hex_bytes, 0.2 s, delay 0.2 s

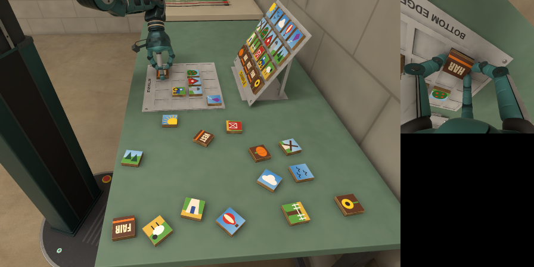R -144 532 926, 5 100 5, -9 -5 100, 41, tips 0 -52 154, 15 9 151, -15 9 151. Base. Camera 1378, 1 69 72, 100 -1 0

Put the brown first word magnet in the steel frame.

800800800800800800B1B8007E0801800800800800800800800800800
